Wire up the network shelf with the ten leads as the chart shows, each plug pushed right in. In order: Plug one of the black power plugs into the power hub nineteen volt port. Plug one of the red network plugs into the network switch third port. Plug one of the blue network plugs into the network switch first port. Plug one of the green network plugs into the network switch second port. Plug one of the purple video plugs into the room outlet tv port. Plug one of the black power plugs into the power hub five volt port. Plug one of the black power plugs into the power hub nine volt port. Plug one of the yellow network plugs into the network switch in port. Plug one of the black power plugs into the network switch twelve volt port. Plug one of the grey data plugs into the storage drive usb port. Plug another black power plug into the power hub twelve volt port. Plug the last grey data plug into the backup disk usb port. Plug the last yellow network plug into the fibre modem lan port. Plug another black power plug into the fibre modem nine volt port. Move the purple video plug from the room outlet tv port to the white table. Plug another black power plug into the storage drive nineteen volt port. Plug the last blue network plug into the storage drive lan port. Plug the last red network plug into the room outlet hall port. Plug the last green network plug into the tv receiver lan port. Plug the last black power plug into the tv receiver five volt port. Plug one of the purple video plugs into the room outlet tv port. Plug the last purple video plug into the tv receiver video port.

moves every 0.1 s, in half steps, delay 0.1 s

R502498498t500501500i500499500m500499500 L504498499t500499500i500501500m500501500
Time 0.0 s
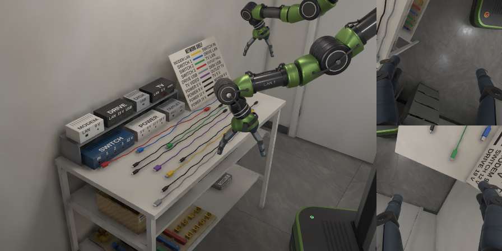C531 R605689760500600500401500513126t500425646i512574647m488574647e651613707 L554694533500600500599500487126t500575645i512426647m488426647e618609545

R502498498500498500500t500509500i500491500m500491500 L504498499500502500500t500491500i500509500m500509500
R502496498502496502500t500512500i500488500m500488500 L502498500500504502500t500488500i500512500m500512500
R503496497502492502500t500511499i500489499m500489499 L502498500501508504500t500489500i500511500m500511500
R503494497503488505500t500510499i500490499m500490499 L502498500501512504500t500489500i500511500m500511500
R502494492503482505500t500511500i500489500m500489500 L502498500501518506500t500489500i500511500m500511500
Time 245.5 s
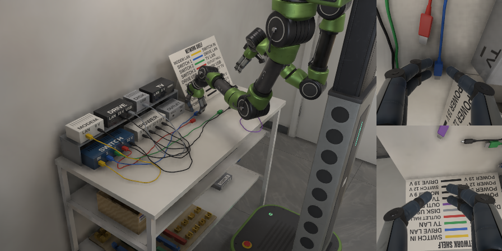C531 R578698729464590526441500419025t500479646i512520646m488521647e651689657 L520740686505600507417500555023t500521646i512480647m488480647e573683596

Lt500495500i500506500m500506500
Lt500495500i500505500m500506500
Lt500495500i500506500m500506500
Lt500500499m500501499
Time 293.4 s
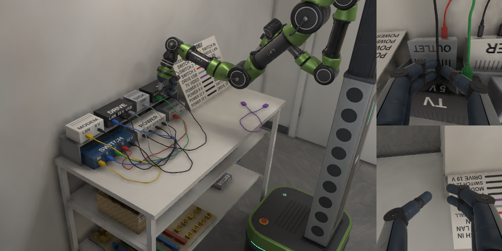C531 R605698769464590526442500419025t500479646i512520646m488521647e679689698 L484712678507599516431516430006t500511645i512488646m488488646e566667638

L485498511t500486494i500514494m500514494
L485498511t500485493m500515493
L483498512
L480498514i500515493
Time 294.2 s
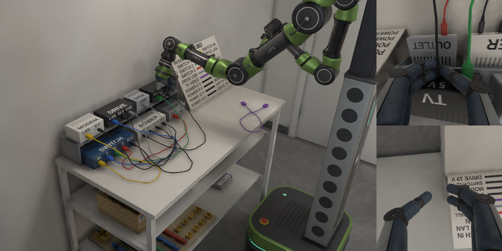C531 R606698769464590526442500419025t500479646i512520646m488521647e679689698 L482712680508599515431516430006t500510644i512486646m488488646e563665639

L498500500500500502500
L502500498502500502500
hold
hold
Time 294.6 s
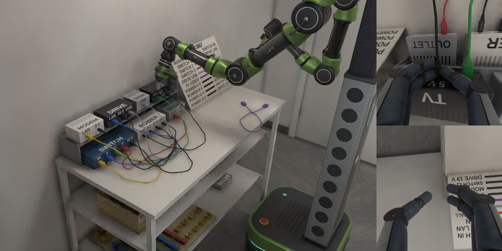C531 R605698769464590526442500419025t500479646i512520646m488521647e678689698 L482712680508599515430516430006t500510644i512485647m488488646e563665639

hold
hold
L502496500502500502500t500490495i500511496m500510496
Lt500498499i500503499m500502499
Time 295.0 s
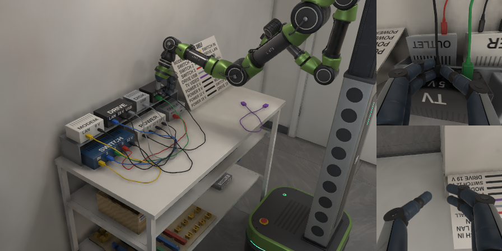C531 R605698769464590526442500419025t500479646i512520646m488521647e679689698 L482712680507599516430516430007t500510644i512485647m488488646e564666639

Lt500501500i500499500m500499500
L504494499t500502500i500497500m500497500
L507484495t500503500i500496500m500496500
L516472493500504502500
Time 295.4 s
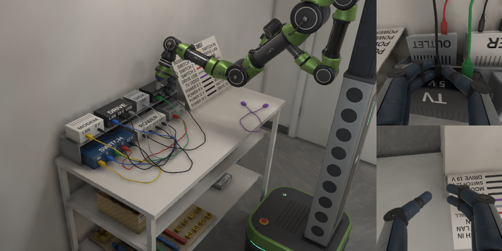C531 R605698769464590526442500419025t500479646i512520646m488521647e679689698 L482712680506599516430516430012t500513644i512482647m488485646e564666639

L544462496500516502500t500502500i500499500
L577462503499528504500t500505500i500498500m500496500
L613480516501538504500t500508501i500497500m500494500
L639500528501544504500t500507501
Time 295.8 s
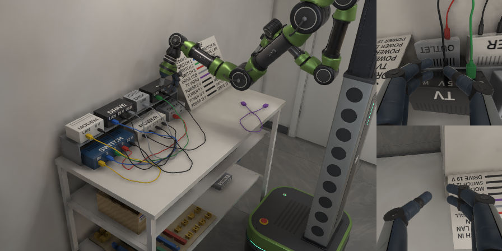C531 R605698769464590526442500419025t500479646i512520646m488521647e679689698 L492706680506599515422514439021t500518645i512479647m488481646e572672637

L654518533501548504500t500505501
L659526538501552506500
L661528539501552506500
L661528539501552506500
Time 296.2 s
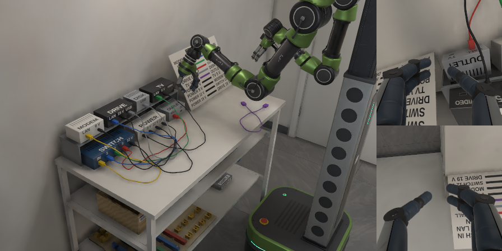C531 R605698769464590526442500419025t500479646i512520646m488521647e679689698 L516710686507599514408511462028t500523645i512478647m488478647e589681631

L664528537501552504500
L664528537501552504500
L663530539501552504500
L661530539501552504500
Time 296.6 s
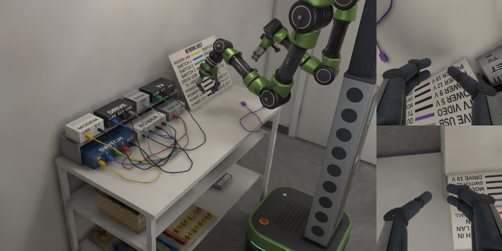C531 R605698769464590526442500419025t500479646i512520646m488521647e679689698 L538714692507599512401508485028t500523646i512478647m488478647e601685626

L661530539501552504500
L662528537501552504500
L662528537503552505500
L661528539503552505500
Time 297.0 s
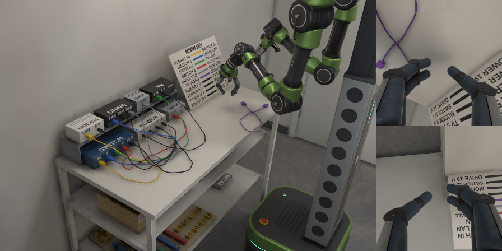C531 R605698769464590526442500419025t500479646i512520646m488521647e679689698 L566719700506599510402505517028t500523646i512478647m488478647e613688616

L663530539503552505500
L663530539501552504500
L663530539501552504500
L659530538501552504500
